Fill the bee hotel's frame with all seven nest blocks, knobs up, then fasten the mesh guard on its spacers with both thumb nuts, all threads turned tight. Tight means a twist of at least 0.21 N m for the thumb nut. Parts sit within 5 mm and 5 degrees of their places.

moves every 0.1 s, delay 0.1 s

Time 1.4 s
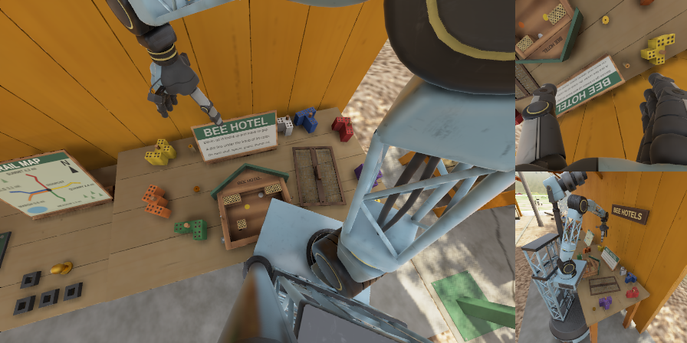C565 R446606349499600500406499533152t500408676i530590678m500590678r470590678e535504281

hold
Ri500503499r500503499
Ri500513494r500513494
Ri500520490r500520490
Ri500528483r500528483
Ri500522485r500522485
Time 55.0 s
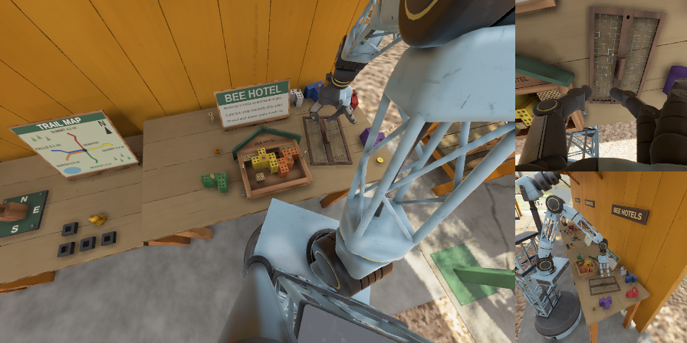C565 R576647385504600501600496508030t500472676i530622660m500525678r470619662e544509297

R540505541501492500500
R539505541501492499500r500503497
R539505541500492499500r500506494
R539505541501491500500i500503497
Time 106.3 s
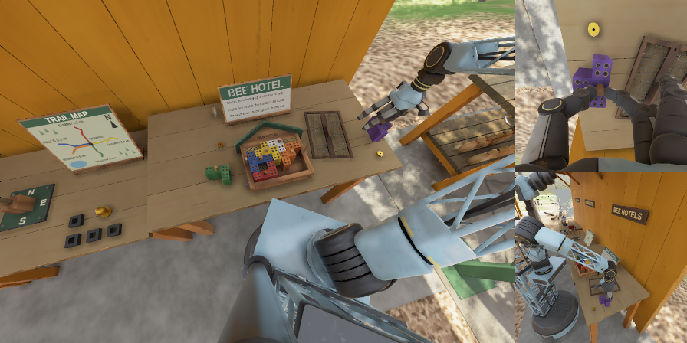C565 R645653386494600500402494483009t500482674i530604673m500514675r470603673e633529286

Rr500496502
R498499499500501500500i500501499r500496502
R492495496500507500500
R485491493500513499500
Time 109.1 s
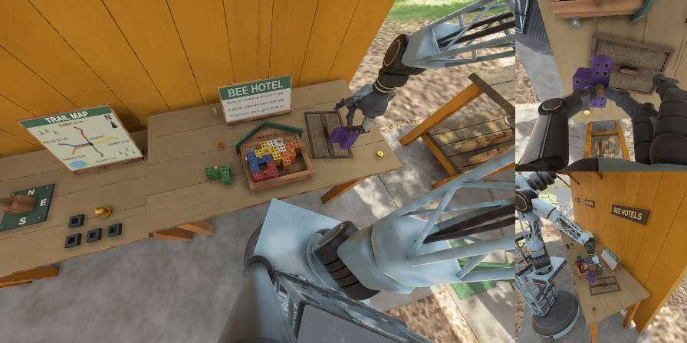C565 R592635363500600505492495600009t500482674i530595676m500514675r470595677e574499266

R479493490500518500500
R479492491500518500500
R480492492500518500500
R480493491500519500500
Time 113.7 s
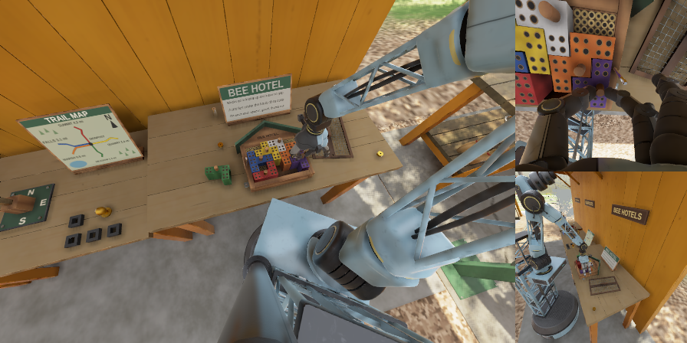C565 R550661344503600503595496531013t500479675i530596675m500516676r470595677e572501276

R501499500i500501499r500502499
R501489500t500495500i500503498m500505500r500504498
R500479500t500493501i500515492m500507501r500516491
R499483499t500492501i500517491m500507502r500517490
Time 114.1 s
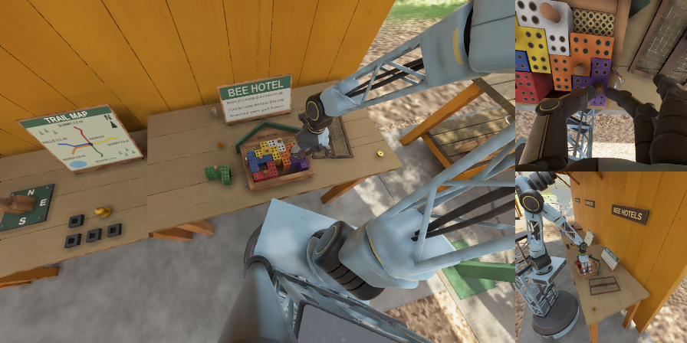C565 R550659344503600503595496531018t500477674i530597674m500518676r470598675e571500274

R500494500t500496501i500520488m500505502r500516490
Ri500515489m500503501r500515489
Ri500511492r500512491
R499498499i500506495r500508493
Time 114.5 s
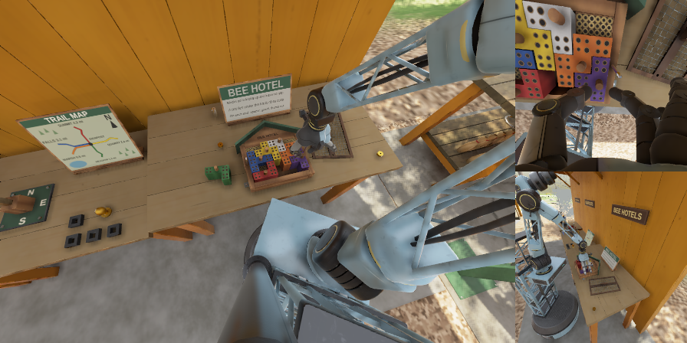C565 R550656344503600503595496531029t500472675i530619661m500524678r470618662e569499269

R492490499500501500500m500501500
R482481498i500501499r500502498
R466480495500502500500i500501499
R454485493
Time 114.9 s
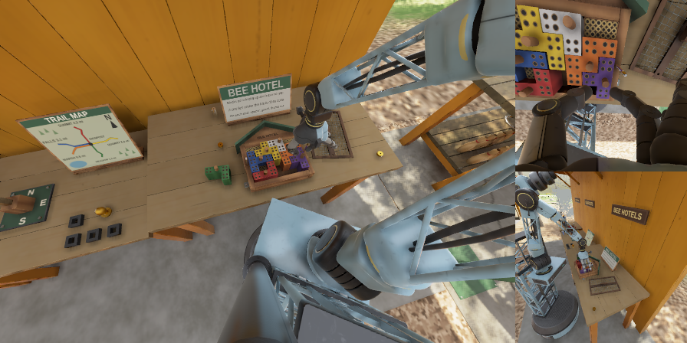C565 R542649343504600503596496529030t500472675i530624658m500525678r470624657e563498263

R448491493499502500500
R446495493499502500500e501502512
R446498494500502500500e504503519
R446499493500502500500e503504523
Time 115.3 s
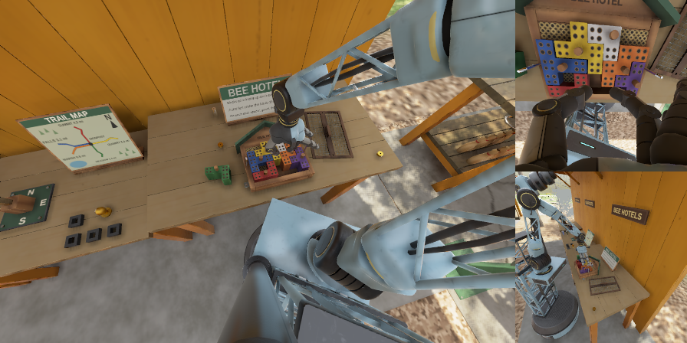C565 R522647340505600502596495526030t500472675i530624657m500525678r470625657e561498264

R445499493500502501500e500505527
R446499493500502501500e497506529
R447499494500502501500
R447500493500502501500
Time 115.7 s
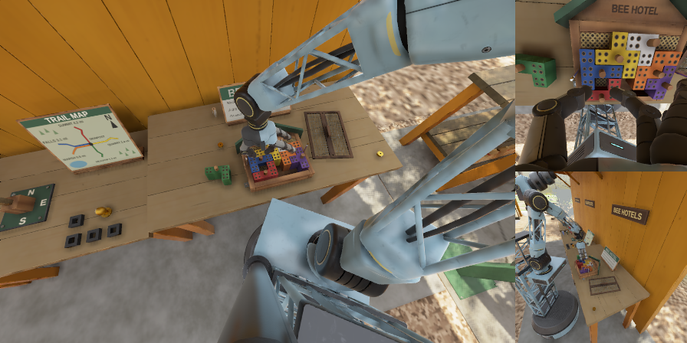C565 R499646337505600502597495523030t500472675i530624657m500525678r470625657e560500275

R448500493500502501500
R449500493
R449503493500502501500e481514534
R449507493e478516535
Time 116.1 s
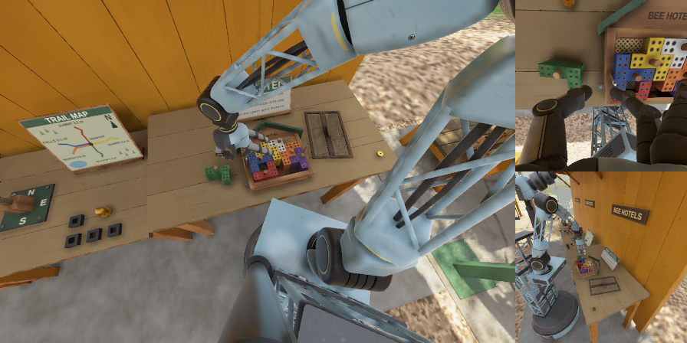C565 R474647333505600502598495520030t500472675i530624657m500525678r470625657e552506292

R451516494500502501500
R455525494
R468532496500501500500
R483534498e472515516
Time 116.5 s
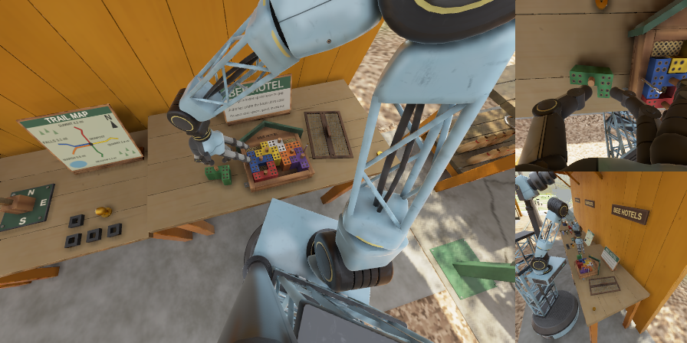C565 R456656330506600501598494518030t500472675i530624657m500525678r470625657e539514306

R494524499e482507504
Re493500498
hold
hold
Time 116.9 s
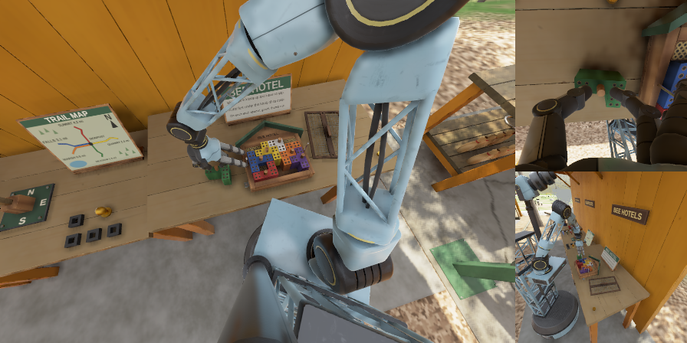C565 R454663330505600501598494518030t500472675i530624657m500525678r470625657e534516308

R501503499500500501500
R502505497t500503500m500497500e497499496
R502505498t500504500m500496500e496499496
R500503499t500504500m500496500
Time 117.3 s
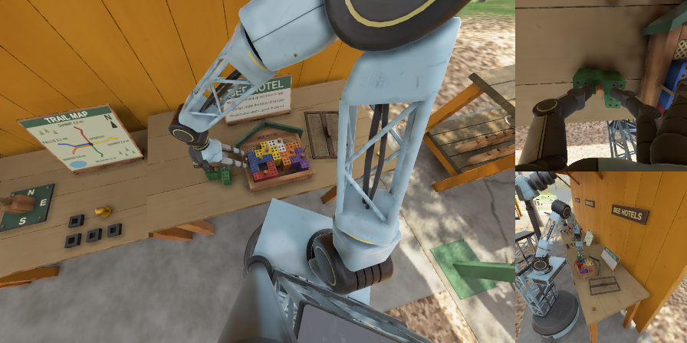C565 R455664330504600501598495518028t500473675i530624657m500524678r470625657e533516307

Rt500501500
Rt500508497i500496504m500487495r500495504
Rt500502500i500501500m500498500r500501500
Rt500505501m500498501r500501499
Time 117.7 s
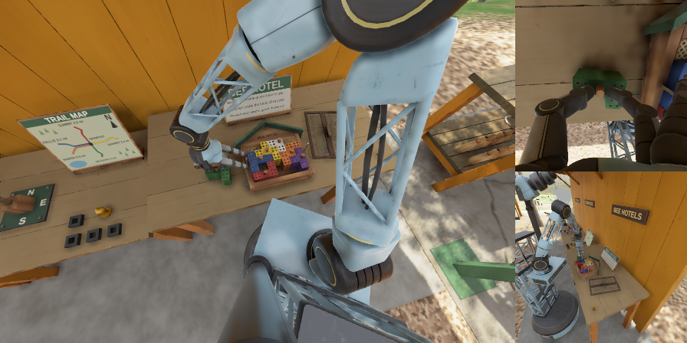C565 R455664330504600501598495518014t500479674i530623658m500516676r470622659e533516307

Rt500500501i500501499m500499500r500502499
Rt500510496i500497502m500483493r500495504
Rt500519491i500494505m500470484r500493506
Rt500522489i500492507m500468482r500493506
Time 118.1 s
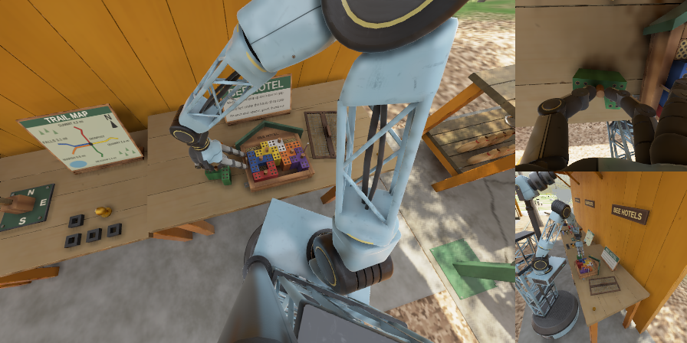C565 R455665330504600501598495518010t500481675i530618663m500514676r470620660e533516307

R500498500t500523489i500493505m500467482r500492506
R500490500i500494504m500467483r500492506
R500481500t500522490i500495503r500492506
R501474499i500493504r500492505
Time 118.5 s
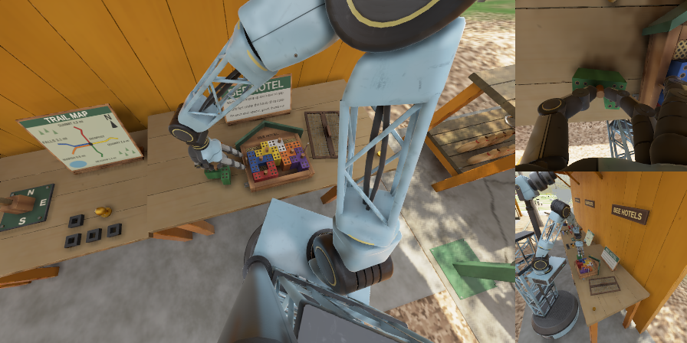C565 R455661330504600501598495518009t500481674i530610669m500514676r470612667e534514304

R500472499i500493504r500492505
R500481500i500492504r500493504
Ri500493504r500492504
R500500500i500494503
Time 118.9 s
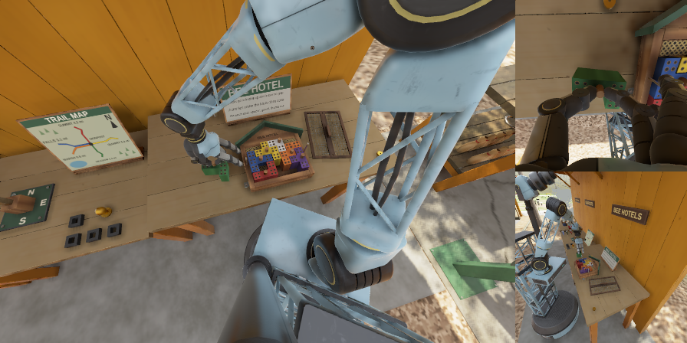C565 R455653330504600502598496518009t500481674i530601673m500513676r470603673e537511300

Ri500494503r500494503
R500497499i500496501r500495502
R500485500
R502470500i500498501r500497501e512490485
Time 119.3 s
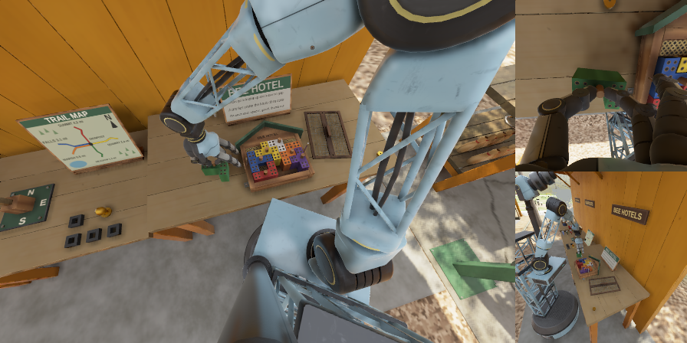C565 R455651329504600501598495518009t500481674i530595676m500514676r470595676e538510298

R507456500500496500500e519486475
R513451501500492500500e522484467
R520456500499487500500e522484464
R527466499499484499500e520485464
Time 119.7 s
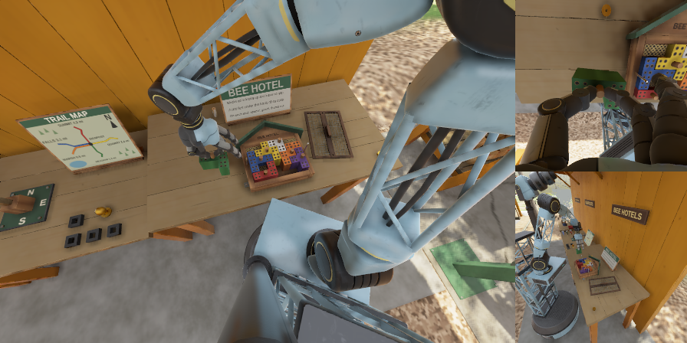C565 R458634330504600502597496526009t500481674i530594677m500514676r470595676e544505289

R530478500499482499500
R530487500500481499500
R530494500500481499500
R530499500499481499500
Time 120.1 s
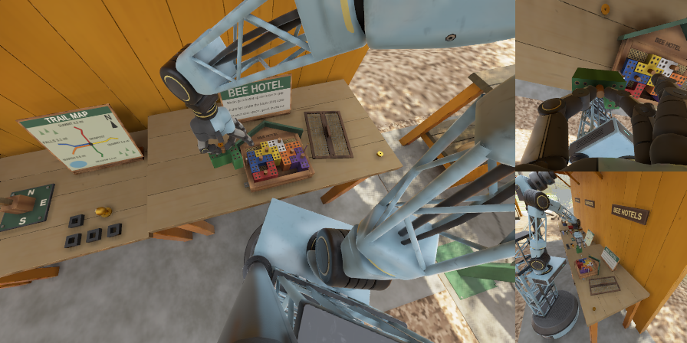C565 R472626330503600503584495554009t500481674i530594677m500514676r470594676e552499270

R530502500499481499500
R530504500500481499500
R530505499500481499500
R530506500500481499500
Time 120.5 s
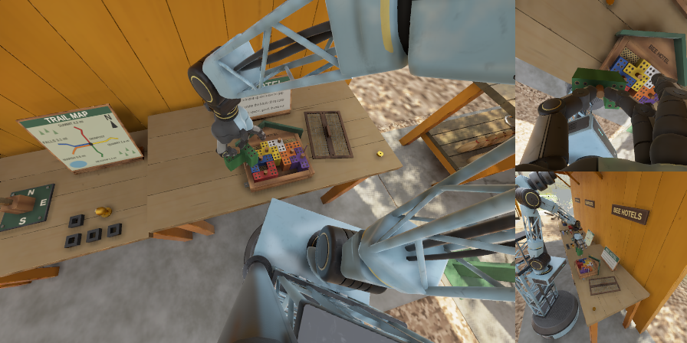C565 R483627330503600504568495573009t500481674i530594677m500514676r470594676e553497261

R528506500500481499500
R527505499500482499500
R525505499500482499500
R524505500500481499500
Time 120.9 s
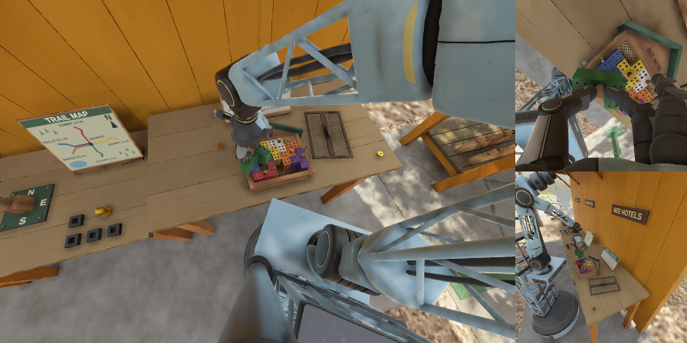C565 R496630330503600505543494590009t500481674i530594677m500514676r470594676e551497248

R522505500500481499500
R522505500500481499500
R520504500500481500500
R519504500500481500500
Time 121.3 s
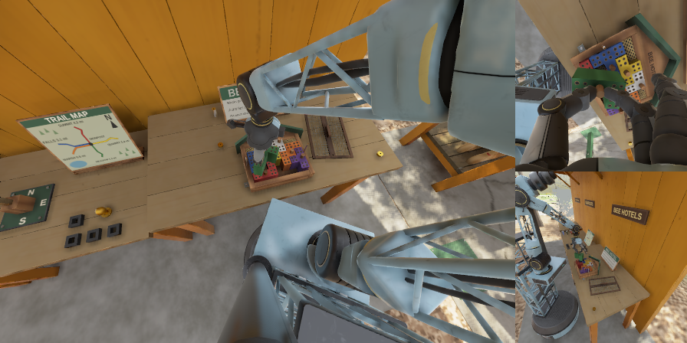C565 R505632330502600506519494598009t500481674i530594677m500514676r470594676e550497244

R517503499500481499500
R517504499500481499500
R516503500500482500500
R515503500500482500500
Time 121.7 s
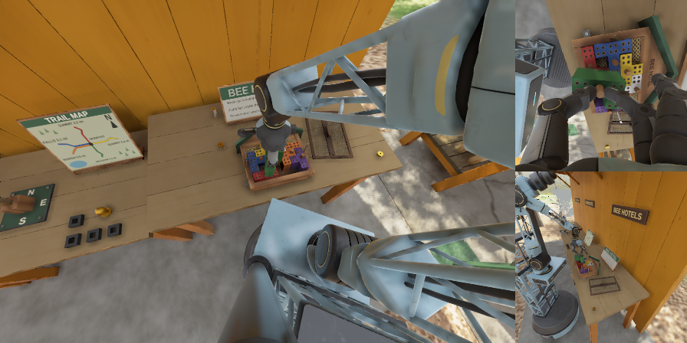C565 R512634330500600506491494599009t500481674i530594677m500514676r470594676e550497241

R514503500501481500500
R513503500501481499500
R512502500500481499500
R511502500500481500500
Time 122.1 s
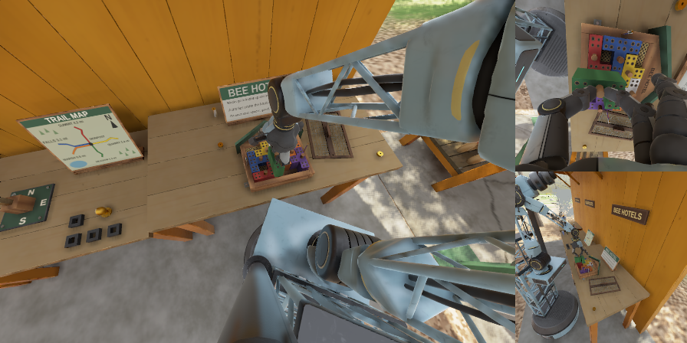C565 R518636330498600507460493591009t500481674i530594677m500514676r470594676e550497239

R511502500500481500500
R510502499500481500500
R509502500500482500500
R508501500500482500500
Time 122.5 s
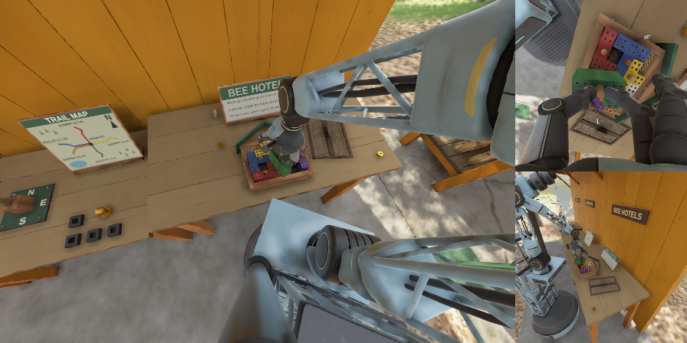C565 R522637330496600506436493577009t500481674i530594677m500514676r470594676e551497238

R508501500500481500500
R507501500500481500500
R507501500500481500500
R507501500500481500500
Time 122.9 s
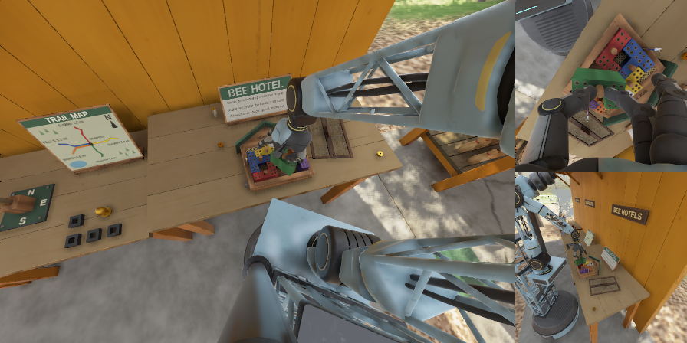C565 R525637330495600505419492559009t500481674i530594677m500514676r470594676e552497239

R506501500500481500500
R506501500500482500500
R506501499500482500500
R506502500500481500500
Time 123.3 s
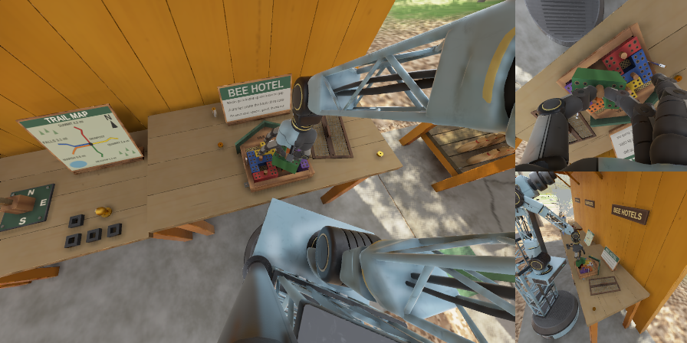C565 R528638330493600504405492531009t500481674i530594677m500514676r470594676e553497240

R506502500500481501500
R506501500500481501500
R506501500500481500500
R506502501500482500500
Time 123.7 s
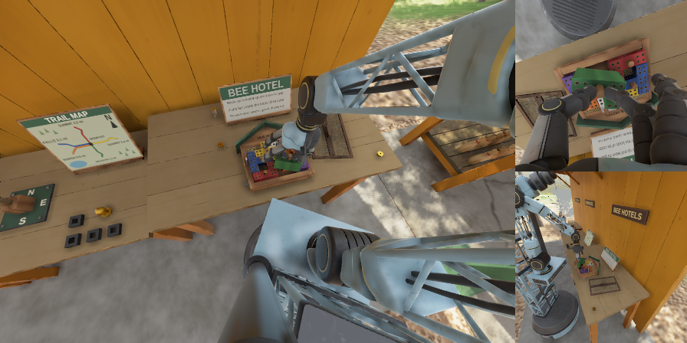C565 R531639330492600502400492502009t500481674i530594677m500514676r470594676e554496242

R506503501500482500500
R507503500500481500500
R506504500500482500500
R505505500500484501500
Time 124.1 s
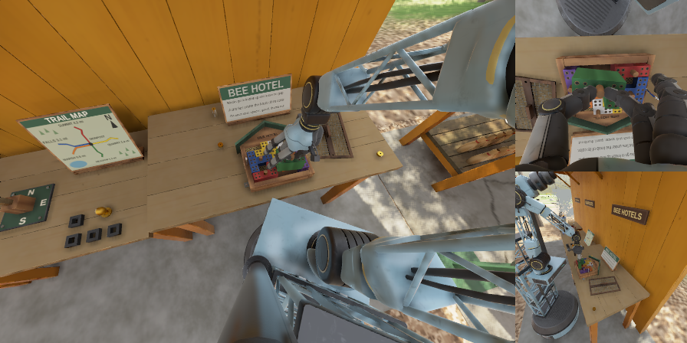C565 R533640331491600499403491478009t500481674i530594677m500514676r470594676e555496244

R503503500500490501500
hold
hold
R501503500500499500500
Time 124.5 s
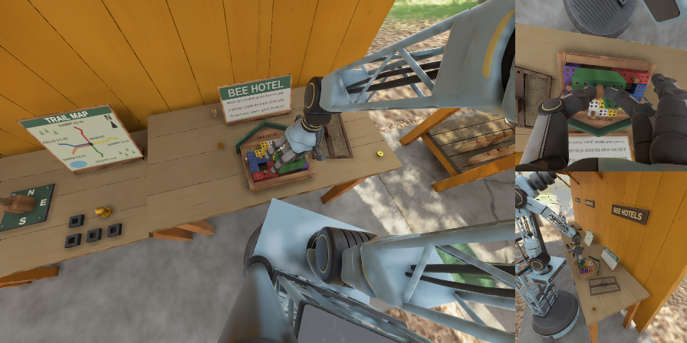C565 R534642331491600498406491467009t500481674i530594677m500514676r470594676e555496246

R501506500m500467481
R501509500500499501500
R500509499
hold
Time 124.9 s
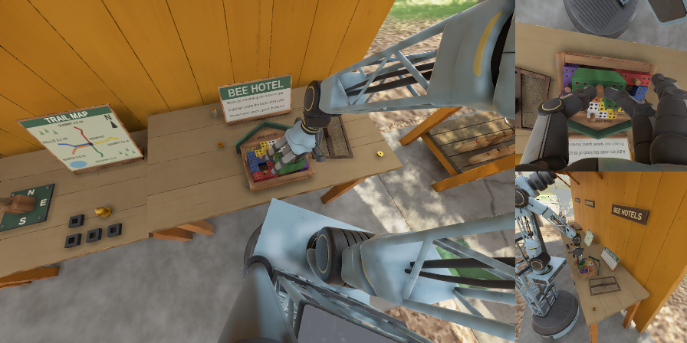C565 R534645331490599498407490465009t500481674i530594677m500514676r470594676e556496248

R500501500
hold
hold
R500508500
